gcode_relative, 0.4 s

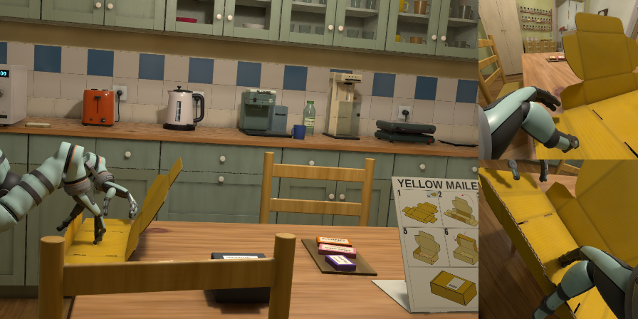R 500 -42 30, -32 -9 -94, 91 23 -33, 81, tips 11 -12 102, 18 89 104, 4 84 106. L 576 180 36, 3 -71 -71, -100 -3 -1, 60, tips 13 -3 104, 18 -76 105, 3 -75 105. Base. Camera 738 -1514 460, 11 98 -14, 99 -10 8

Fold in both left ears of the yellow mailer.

T1 G91 G1 X0.3 Y-0.1 Z-0.3
T1 M100 (thumb) 1.0 2.3 1.0
T1 M100 (index) 1.3 -0.9 0.3
T1 M100 (middle) 0.0 2.7 -1.8
T2 G91 G1 X39.8 Y-11.9 Z-3.3 A0.0 B0.0 C0.0 S60.0
